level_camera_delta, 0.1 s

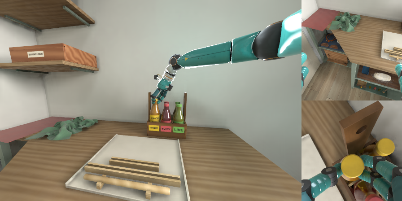R 28 99 578, -39 85 35, 63 -3 78, 18, tips 0 -18 145, 12 19 147, -12 16 146. L -423 -74 -36, -9 56 82, 100 3 9, 126, tips 0 75 145, 12 -74 147, -12 -74 147. Base. Head -39 9. Camera 300, 0 16 99, 100 0 0

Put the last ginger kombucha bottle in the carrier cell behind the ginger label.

R500517499500500500485t500521490i500480493m500487495 L500500500 B500500500 E501500
